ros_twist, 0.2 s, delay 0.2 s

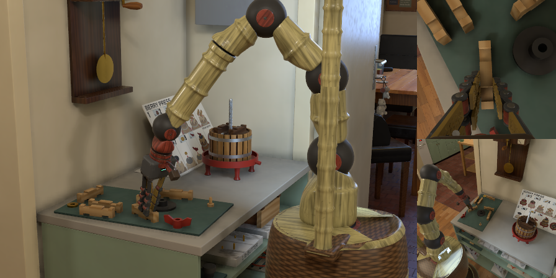R 546 155 50, 32 -10 -94, -29 -96 0, 20. Base. Camera -570 1663 715, 50 -83 -24, -86 -52 0

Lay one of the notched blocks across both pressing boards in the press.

twist: {linear: {x: 0.004, y: -0.014, z: 0.071}, angular: {x: 0.00, y: 0.00, z: 0.00}}
gripper: {position: 0.000}
cmd_vel: {linear: {x: 0.000, y: 0.000}, angular: {z: 0.00}}
